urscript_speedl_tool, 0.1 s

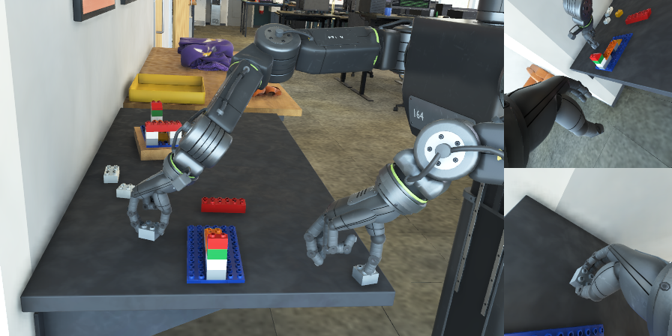R -158 424 806, -1 100 1, -96 -1 29, 26, tips 12 18 104, 20 57 105, 5 57 105, -8 34 52, -17 33 47. L 145 330 567, 0 100 0, 94 0 -34, 52, tips 13 -7 104, 20 -72 105, 5 -72 105, -8 -33 56, -18 -33 50. Base. Camera 465, 2 35 94, 100 -7 0

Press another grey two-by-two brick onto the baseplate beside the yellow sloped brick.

speedl(in_tool([-0.167, -0.145, -0.043, 0.04, 0.02, -0.93]), a=5) # right
rq_move(217) # right
set_thumb([-0.010, -0.031, 0.010]) # right
set_index([-0.001, 0.019, 0.009]) # right
set_middle([0.003, 0.010, 0.010]) # right
set_ring([0.001, -0.001, -0.010]) # right
set_little([0.000, 0.000, 0.000]) # right
speedl(in_tool([0.234, -0.020, 0.087, 0.00, -0.02, 1.08]), a=5) # left
rq_move(89) # left
set_thumb([0.000, 0.000, 0.000]) # left
set_index([0.000, 0.000, 0.000]) # left
set_middle([0.000, 0.000, 0.000]) # left
set_ring([0.000, 0.000, 0.000]) # left
set_little([0.000, 0.000, 0.000]) # left
set_base([0.000, 0.000, 0.00])
